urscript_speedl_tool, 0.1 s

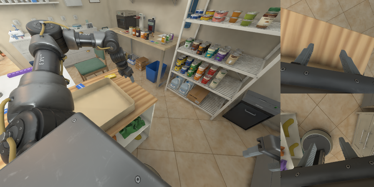R 425 405 60, 1 100 1, 83 0 -55, 60. L -81 427 565, 22 95 22, 71 0 -70, 68. Base. Head 34 46. Camera 546, 0 72 69, 100 0 0

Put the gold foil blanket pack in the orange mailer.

speedl(in_tool([0.000, 0.000, 0.000, 0.00, 0.00, 0.00]), a=5) # right
rq_move(116) # right
speedl(in_tool([-0.042, -0.256, -0.003, -0.05, -0.14, 0.21]), a=5) # left
rq_move(85) # left
set_base([0.000, 0.000, 0.00])
set_head([0.00, 0.00])
